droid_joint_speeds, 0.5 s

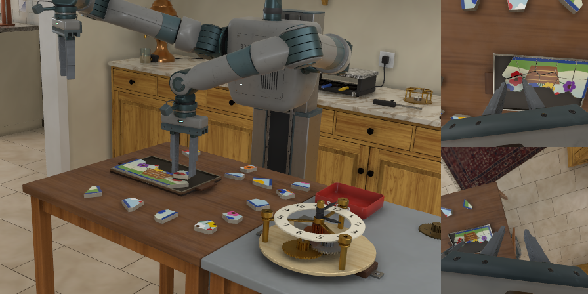R joints 117 53 -102 88 -74 100 62, 618 -401 283, 0 0 -100, -46 -89 0, 53. L joints 102 13 -113 101 -82 68 90, 561 -2 43, 0 0 -100, 11 -99 0, 45. Torso joints 657. Base. Camera 1874 923 607, -82 -50 -29, -53 85 4

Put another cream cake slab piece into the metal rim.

[0.00, 0.00, 0.00, 0.00, 0.00, 0.00, 0.00, 0.58, -0.03, -0.02, -0.01, -0.02, -0.03, -0.02, 0.02, 0.69, 0.000, 0.000, 0.000, 0.000]
